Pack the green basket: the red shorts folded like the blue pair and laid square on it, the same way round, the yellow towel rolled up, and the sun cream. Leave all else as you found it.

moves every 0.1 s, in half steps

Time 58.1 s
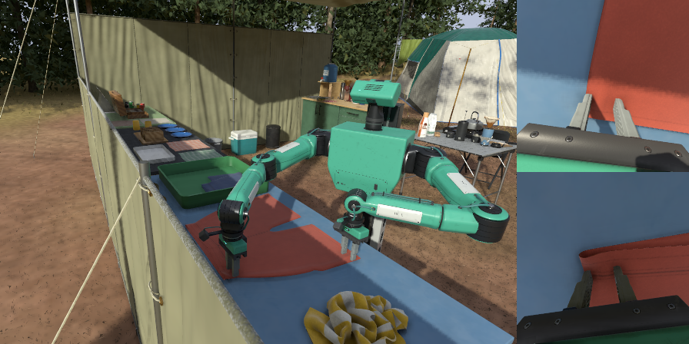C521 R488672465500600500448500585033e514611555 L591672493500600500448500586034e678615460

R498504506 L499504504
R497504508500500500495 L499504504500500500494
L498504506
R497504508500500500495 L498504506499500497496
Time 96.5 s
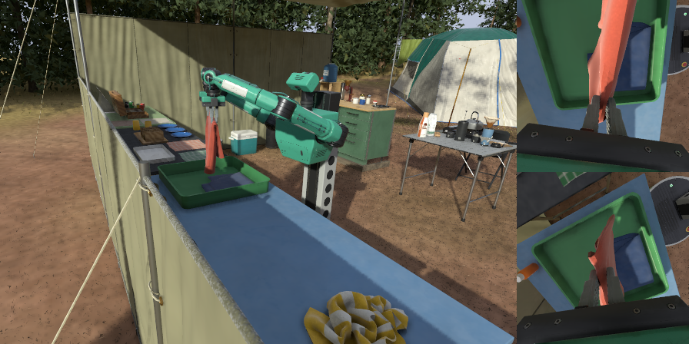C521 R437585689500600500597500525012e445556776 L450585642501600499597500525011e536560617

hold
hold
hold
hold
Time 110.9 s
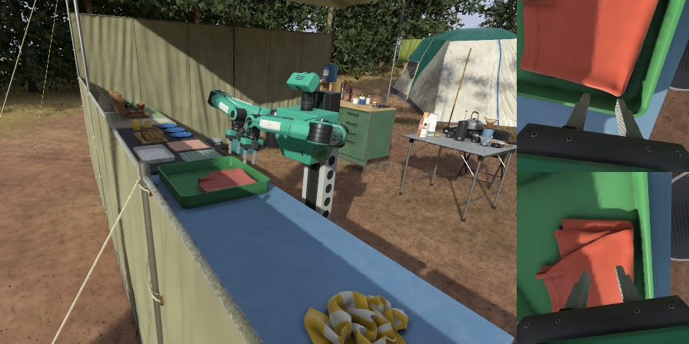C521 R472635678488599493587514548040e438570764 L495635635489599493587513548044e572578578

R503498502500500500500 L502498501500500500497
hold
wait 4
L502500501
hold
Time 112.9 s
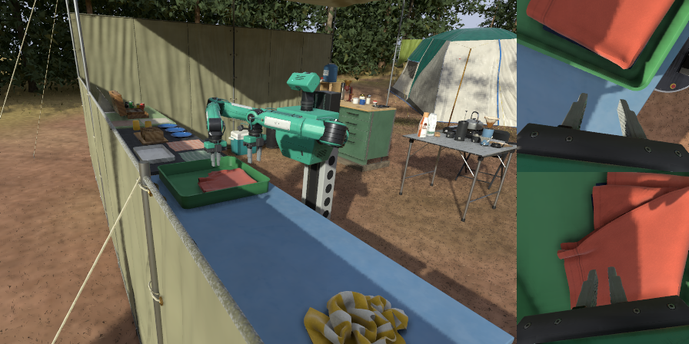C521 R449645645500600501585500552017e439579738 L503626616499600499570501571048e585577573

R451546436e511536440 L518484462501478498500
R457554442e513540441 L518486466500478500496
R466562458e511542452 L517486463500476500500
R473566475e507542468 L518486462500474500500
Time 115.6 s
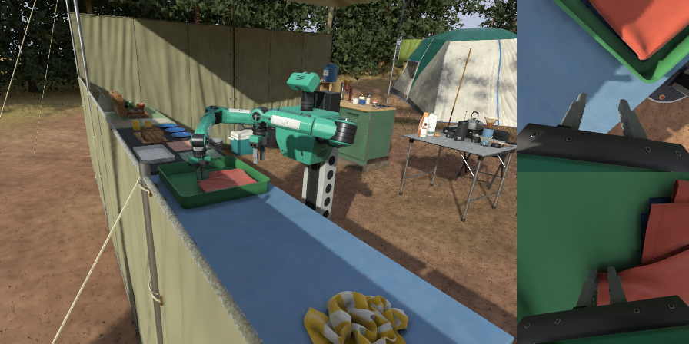C521 R428665650500600500585500552016e436592740 L508621603500600500548500588050e595576571

R491480525
R501468517
R508460510
R506458506
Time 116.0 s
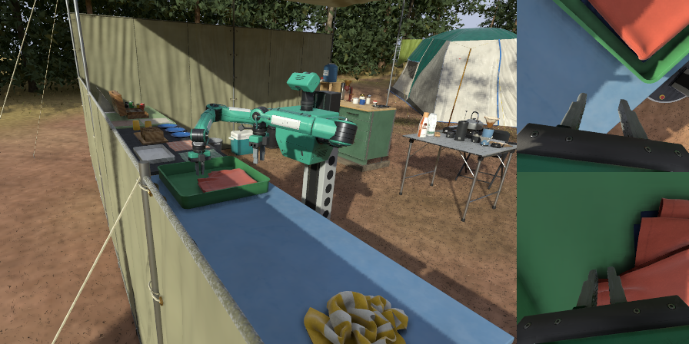C521 R427658653500600500585500552016e435589745 L508621603500600500548500588050e595576571

R507458504
R504460505 L502498501
R502468504e504480498
R503478502e503486495
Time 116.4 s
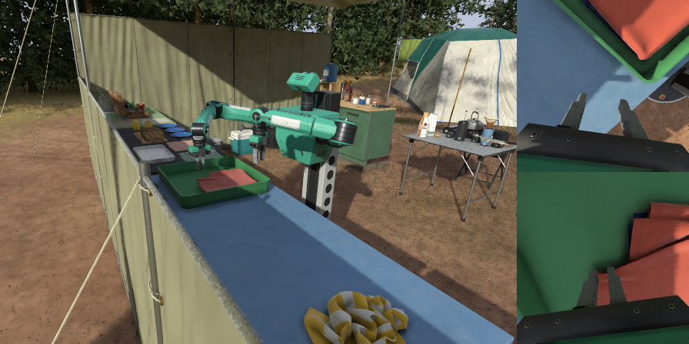C521 R428651654500600500585500552016e436585746 L508621603500600500548500588050e595576571

R503486502
hold
hold
hold
R510486499500492500505 L509500497500496500500
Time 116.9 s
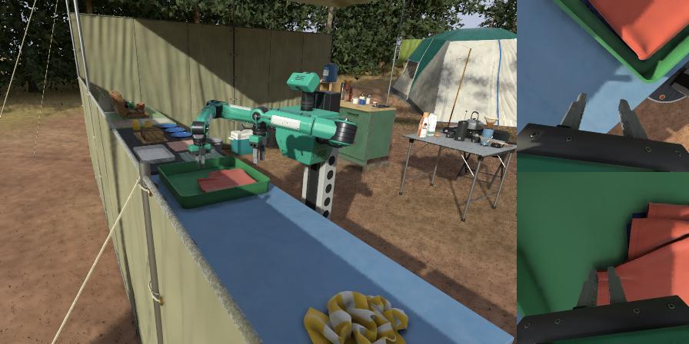C521 R428650654500600500585500552016e436584746 L508621603500600500548500588050e595576571

R518472498500484500506 L519502489500490500500
R528458494500476500500 L528506483502486501500
R536450493500470500504 L533508479502482501500
R543452490500468500500 L533510479500482500500
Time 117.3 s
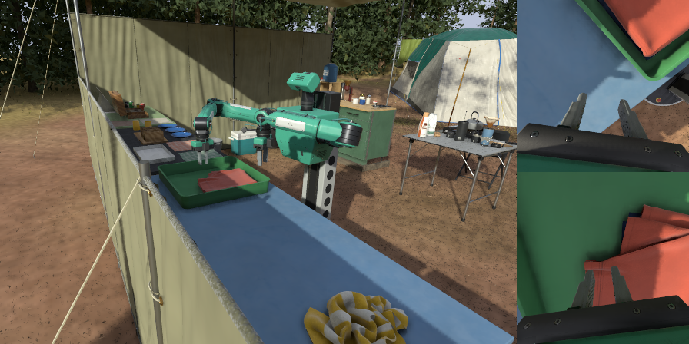C521 R433642653500600500575500566026e436581745 L513623600500600500539500592050e601578570

R545460490500468500504 L533510479500480500500e534504496
R547470488500468500500 L531512482500480500500
R550480486500468500504 L527510485500480500500
R555490482500468500500 L526512483500478500500
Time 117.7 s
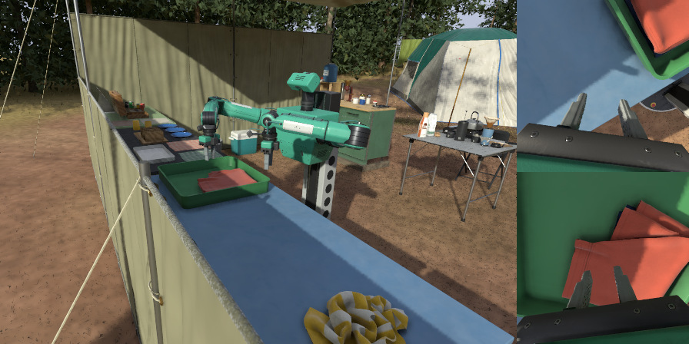C521 R443636649500600500557500582034e438578742 L519626595500600500525500597050e609579569

R559496480500468500504 L526512483500478500500
R563498477500468500500 L526512486500478500500
R566498477500468500504e513494458 L524512485498478499500
R573500474500468500500 L523512487498476499500
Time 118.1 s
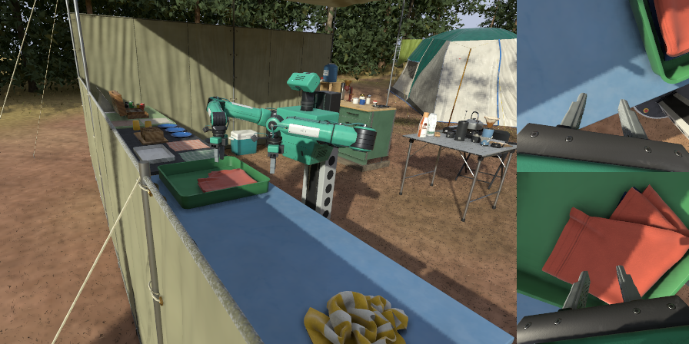C521 R457635644500600500535500594042e440577735 L524629591500600500508500600050e615581568

R578498470500468500503 L523514487500476500500
R583500466500468500500 L522514488500476500500
R584498465500468500504 L519514489500476500500
R585498466498468499500 L517516489500476500500
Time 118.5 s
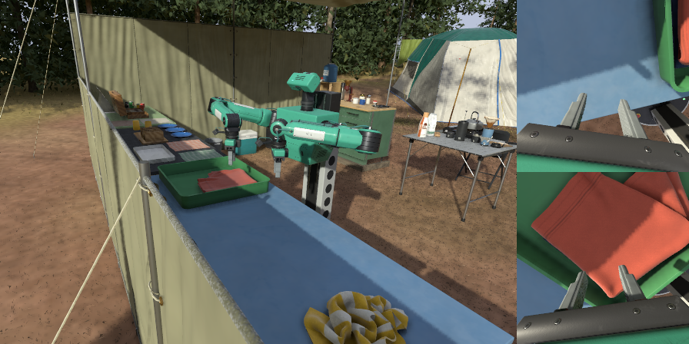C521 R474635636499600501511499599049e444576723 L529632588500600500490500599050e620583568

R583498466498470499500 L516514491500476500500
R567498472500478500500 L512510496500482500500e509500501
R546498482500486500500 L507506500500488500500
R523498494499492497500 L502502501
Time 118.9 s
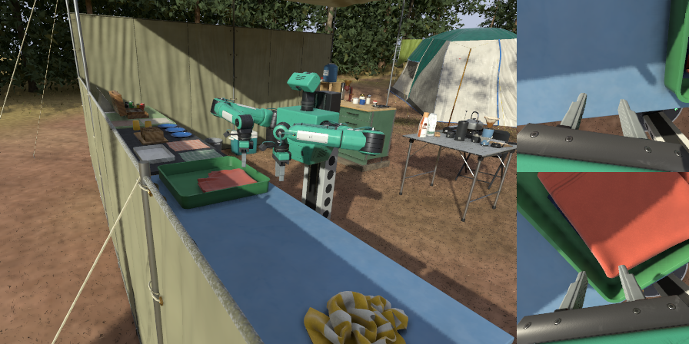C521 R489635629499600501494499600049e450576713 L532635586500600501476499597050e623584568

R507500500499496497504
R499500502500500500500
hold
R501496503500500500497
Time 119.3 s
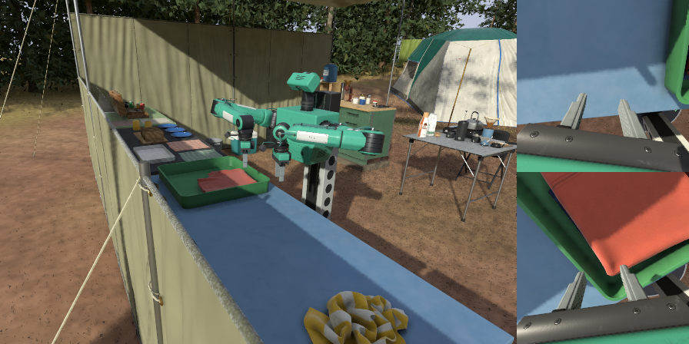C521 R489636629500600501493499600053e450577712 L531635586500600501475499597050e623584568

hold
R501498503
hold
hold
B500501499
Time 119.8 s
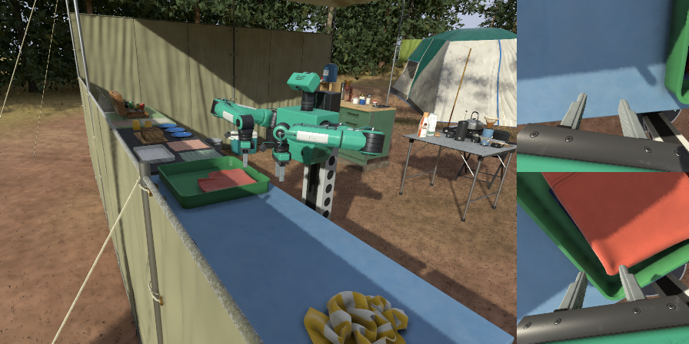C521 R490635629500600501492499600050e450577712 L531635586500600501475499597050e623584568

B500505499
B500511499
B501517499
B501522498
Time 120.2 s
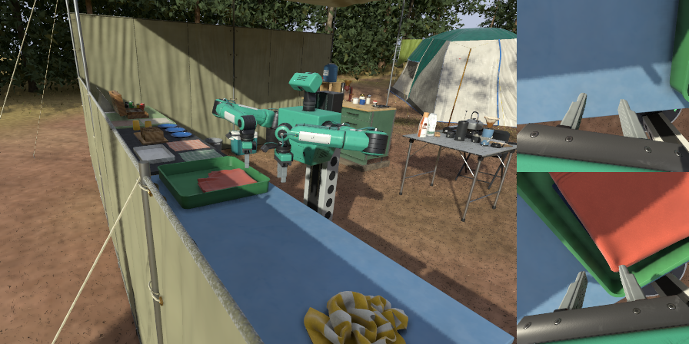C521 R493635625500600501493499600050e453577709 L534635582500600500476499597050e625584565

B502527497
B502532497
B502538497
B502543496
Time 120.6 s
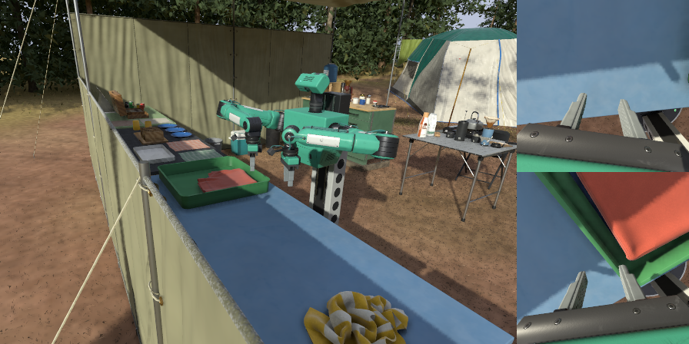C521 R500635614500600501494499600050e461577699 L542635570500600500477499597050e632584553

L504498501 B502547495
B503551495
B503555495
B503559495
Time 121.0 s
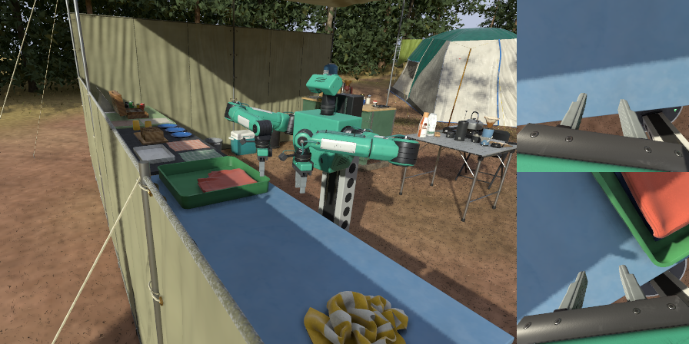C521 R512635597500600501495499600050e473577683 L553635552500600501478499598050e643584535

B503562494
B504566493
B504567494
B504570494
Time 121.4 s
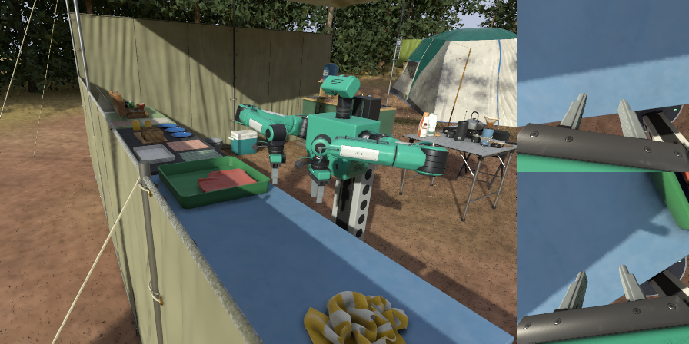C521 R527635574500600501497499600050e489577662 L567635529500600501480499598050e656584511

B504570493
B504572493
B504573493
B504575493
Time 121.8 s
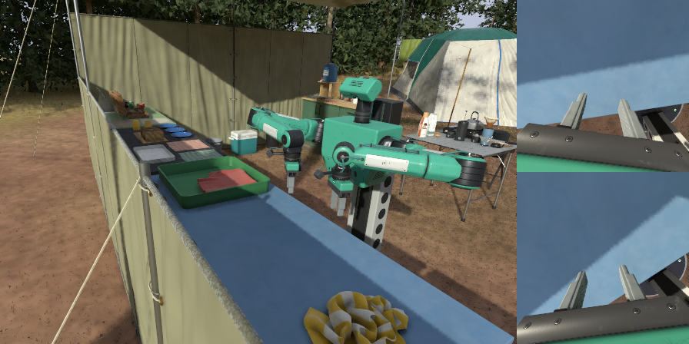C521 R542635550500600501499499600050e506577639 L581635504500600501482499598050e670584484

B504574493
B504572493
B504572493
B503571493
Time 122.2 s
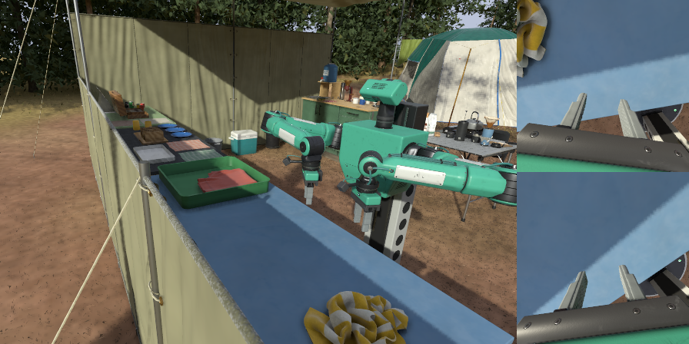C521 R557635526500600501502499600050e524577615 L595635479500600501484499599050e684584456

B503569494
B504567494
B504564494
B503560494
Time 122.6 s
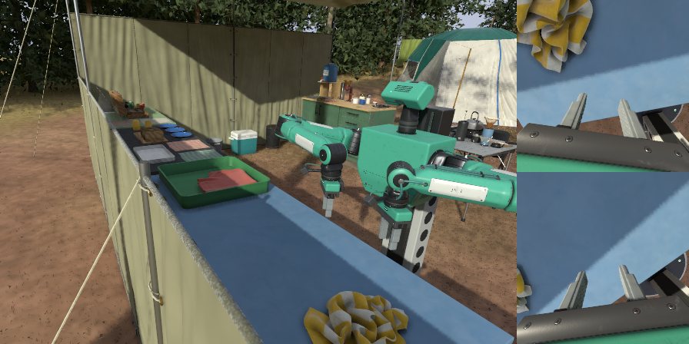C521 R571635502500600501503499600050e539577592 L608635455500600501486499599050e696584431

B503556495
B503554495
B502549495
B502545496
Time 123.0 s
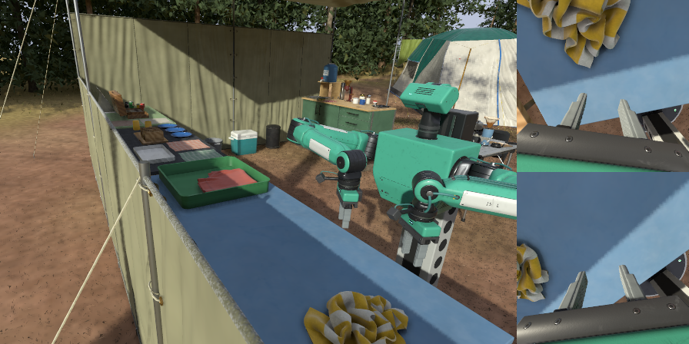C521 R581635485500600501505499600050e551577575 L617635437500600501488499599050e705584410

B502540497
B502536496
B502530497
B501525498
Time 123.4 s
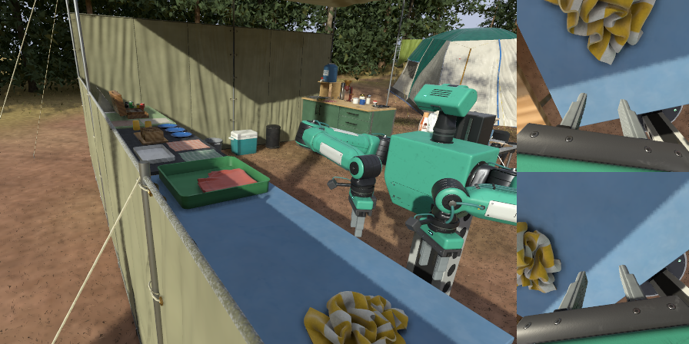C521 R587635473500600501506499600050e559577562 L623635424500600501488499599050e711584396

B501519498
B501514498
B501508499
hold
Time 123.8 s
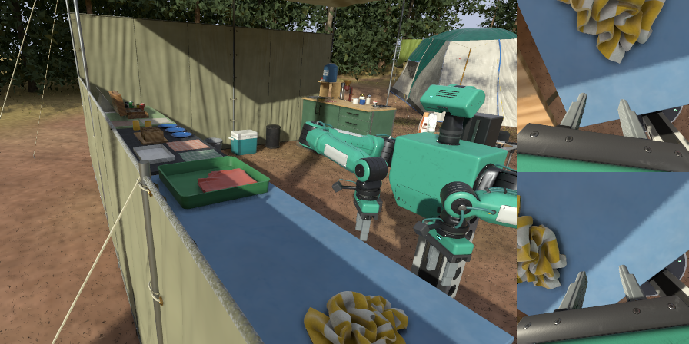C521 R589635468500600501506499600050e562577557 L625635420500600501489499599050e713584390

hold
hold
hold
hold
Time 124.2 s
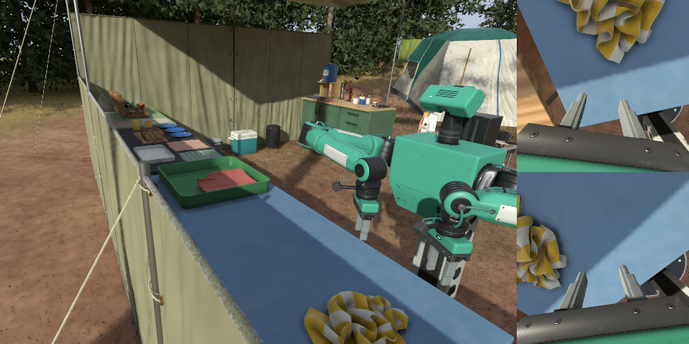C521 R589635469500600501506499600050e562577557 L625635420500600501489499599050e714584390

hold
hold
L491510506500508500503
L479524510500516500493
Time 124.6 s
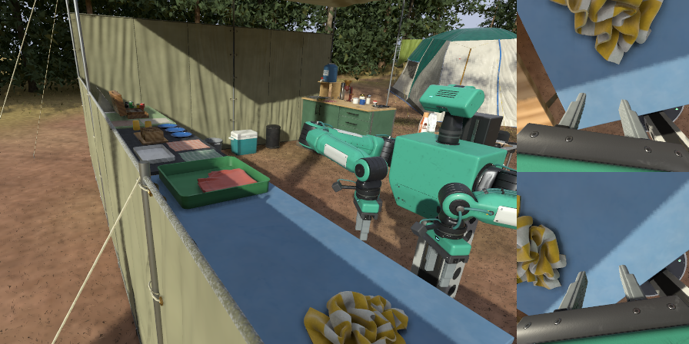C521 R589635469500600501506499600050e562577557 L624637421500600501493499600053e713585390

L465542513498522499500
L458556513497526501487
L456568512499526502500
L462574510500522500500e452522504
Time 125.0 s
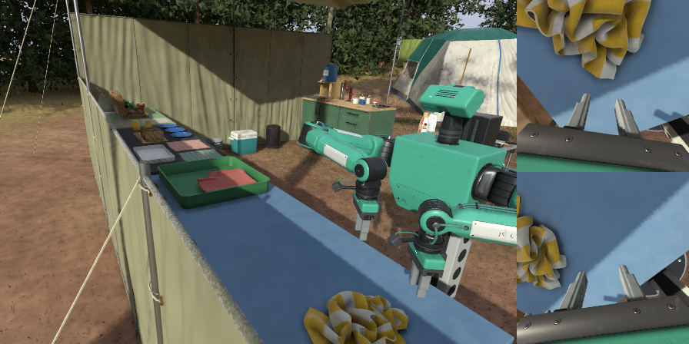C521 R589635469500600501506499600050e562577557 L615650423500600500511500599038e703589390

L469578506500516500500
L475578505499512502500
L484562502499506502500
L490544501499502502503
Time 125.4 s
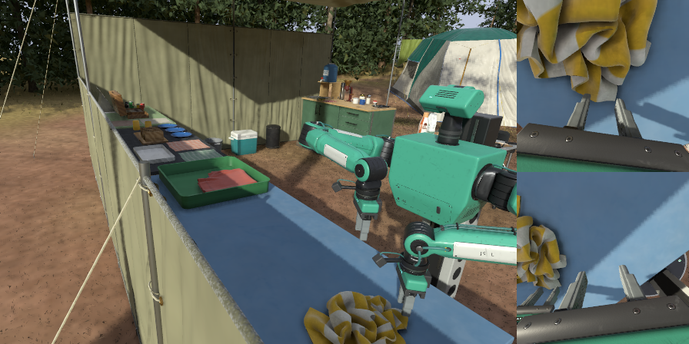C521 R589635469500600501506499600050e562577557 L610666423500600500519500598040e696595391

L497520501
L499504502500500500495
L501498503
hold
hold
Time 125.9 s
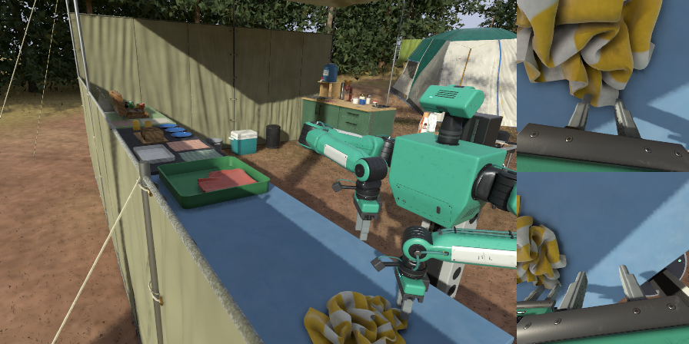C521 R589635469500600501506499600050e562577557 L609668423500600500519500598036e695596391

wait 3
L497504501
L494512501
L494518501
L494516501499500502500
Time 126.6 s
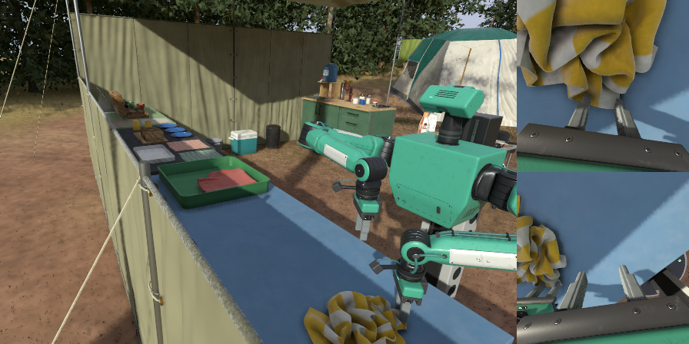C521 R589635469500600501506499600050e562577557 L608670423500600500519500598036e694597391

L496510502
L498506503
hold
hold
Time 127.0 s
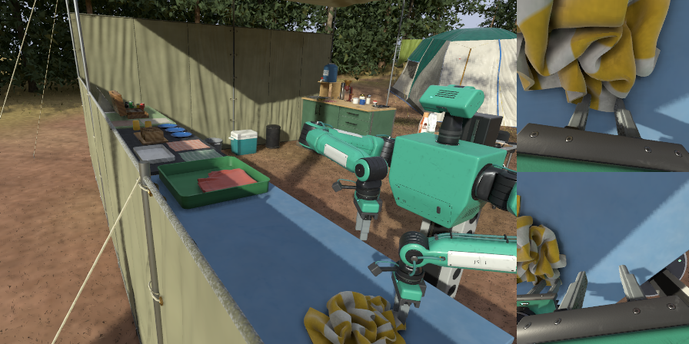C521 R589635469500600501506499600050e562577557 L608672423499600500519500598036e694598391

hold
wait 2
L502504501498500499493
hold
hold
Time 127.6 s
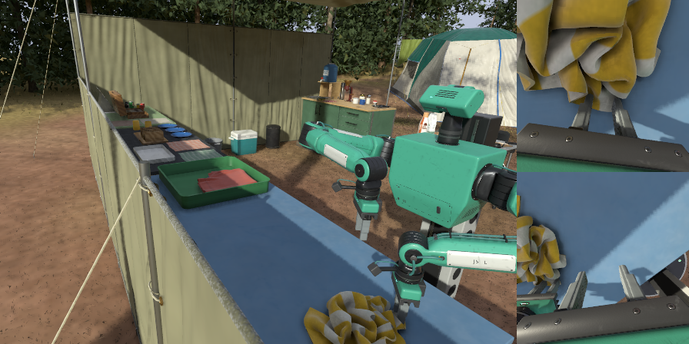C521 R589635469500600501506499600050e562577557 L608672423500600499519501598030e694598391

hold
L501502503500500500495
hold
L502504501
hold
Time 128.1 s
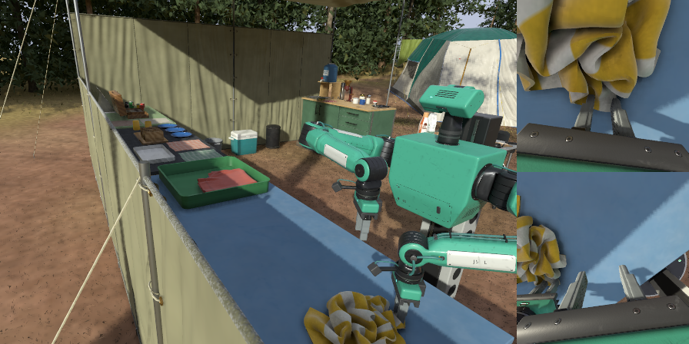C521 R589635469500600501506499600050e562577557 L608672423500600499519501598025e694598391

L502504501500500500494
hold
hold
hold
L502502501500500500494
